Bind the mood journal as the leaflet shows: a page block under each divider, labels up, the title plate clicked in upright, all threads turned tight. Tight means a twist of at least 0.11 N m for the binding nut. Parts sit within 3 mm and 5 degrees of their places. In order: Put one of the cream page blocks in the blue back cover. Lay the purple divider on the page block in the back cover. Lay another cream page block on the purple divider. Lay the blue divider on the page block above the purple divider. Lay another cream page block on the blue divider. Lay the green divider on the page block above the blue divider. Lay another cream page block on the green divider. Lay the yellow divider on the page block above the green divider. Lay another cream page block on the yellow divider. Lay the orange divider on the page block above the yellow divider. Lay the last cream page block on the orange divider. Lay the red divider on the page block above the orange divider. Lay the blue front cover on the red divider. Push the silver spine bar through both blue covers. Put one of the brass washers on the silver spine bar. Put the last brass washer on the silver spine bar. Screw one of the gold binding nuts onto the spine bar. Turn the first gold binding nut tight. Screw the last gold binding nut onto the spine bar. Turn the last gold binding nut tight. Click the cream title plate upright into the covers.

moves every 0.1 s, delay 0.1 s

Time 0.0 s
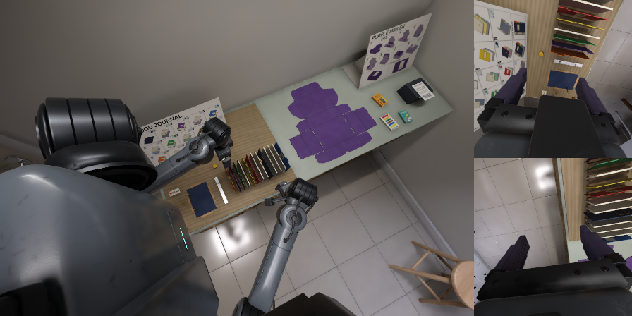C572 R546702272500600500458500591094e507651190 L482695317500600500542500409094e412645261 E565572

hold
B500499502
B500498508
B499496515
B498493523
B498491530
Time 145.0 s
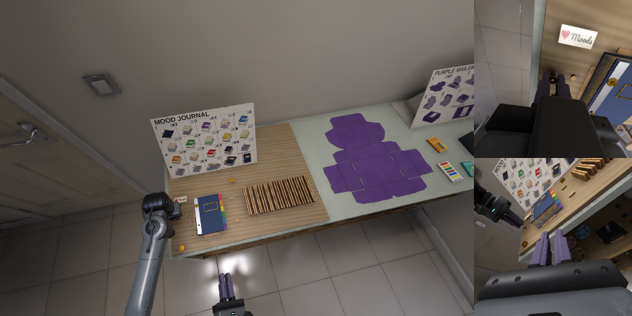C562 R492706246479526594587548506013e569647177 L439709297499600501598501522015e440654206 E500562

L522472493
L534485489
L541496487
L540501487
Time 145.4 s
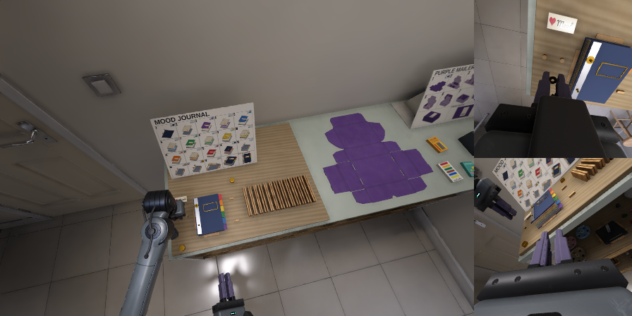C562 R492706246479526594587548506013e569647177 L448700294499600501598501522015e437654204 E500562

L535502489
L526502492
L517502495
L508502497
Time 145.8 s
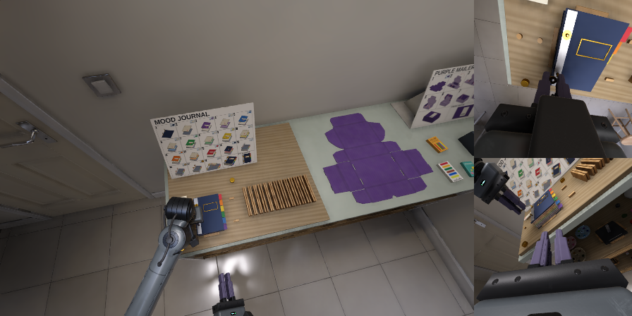C562 R492706246479526594587548506013e569647177 L463700289499600500598501522015e435654204 E500562

hold
hold
hold
L500506501
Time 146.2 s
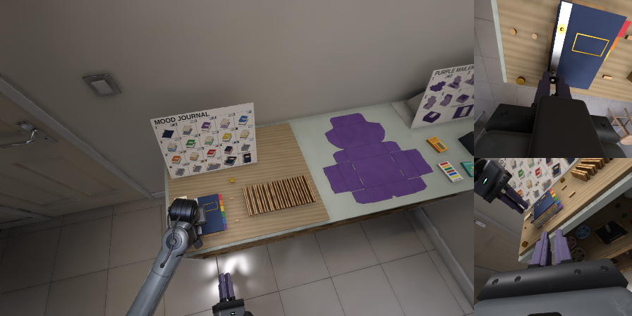C562 R492706246479526594587548506013e569647177 L465701288499600500598501522015e435654203 E500562

L500513501
L500515501
L500514500
L499512500
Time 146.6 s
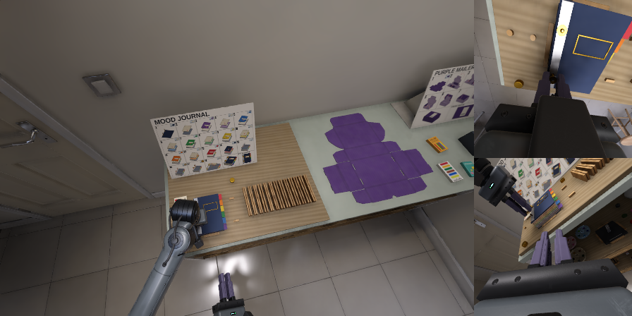C562 R492706246479526594587548506013e569647177 L465705288499600500598501522015e437654203 E500562

L500510500
hold
L500502500
hold
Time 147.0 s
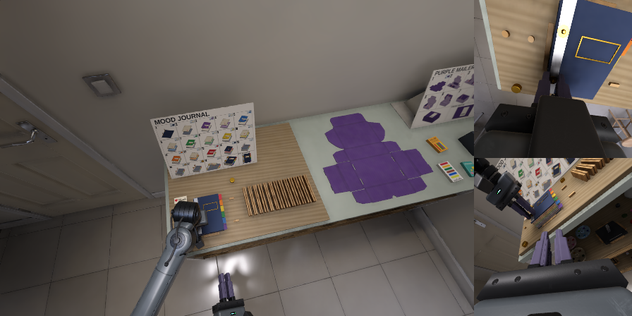C562 R492706246479526594587548506013e569647177 L465709288499600500598500522015e438654202 E500562

hold
L500501500500500500523
hold
hold
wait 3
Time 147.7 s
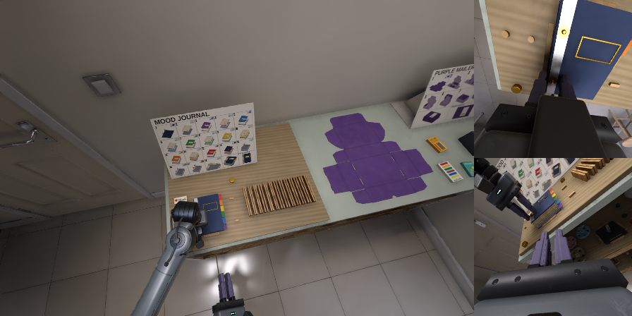C562 R492706246479526594587548506013e569648177 L465709288499600500598500522035e438654202 E500562

L500496500
L500489500
L504485507
L511484519
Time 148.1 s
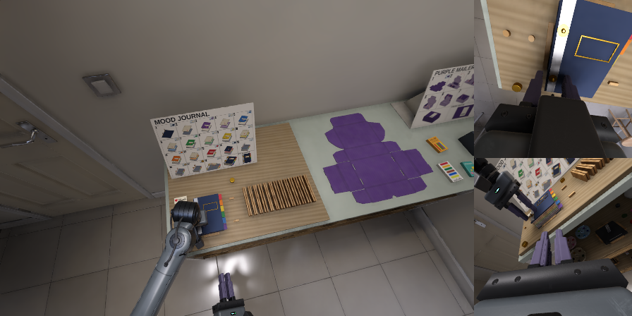C562 R492706245479526594587548506013e569647177 L465707288499600500598500522038e437654203 E500562

L519488529
L524495537
L526499540
L526499541
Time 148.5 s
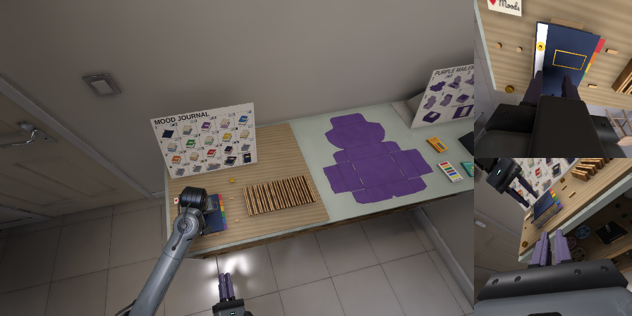C562 R492706245479526594587548506013e569647177 L474703302499600500598501522038e444653221 E500562

L526499541
L527500541
L527500540
L526499540
